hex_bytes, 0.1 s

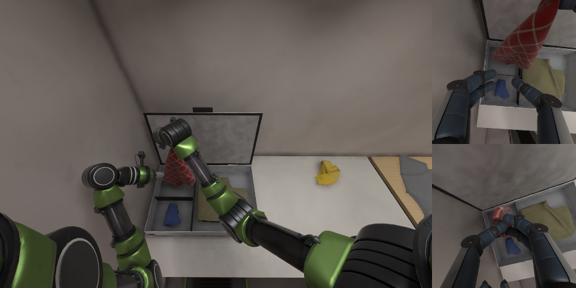R -191 580 451, 1 91 41, 97 9 -22, 0, tips 0 -3 145, 12 7 147, -12 9 144. L -260 619 319, 0 88 47, 100 0 1, 25, tips 0 22 145, 12 -21 146, -12 -21 146. Base. Head 0 52. Camera 1036, 0 79 62, 100 0 0

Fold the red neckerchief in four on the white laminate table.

8368B076181A870789FF980080080080080080080080080082580C844800800800CC7800800800800800800800800800800800800800800
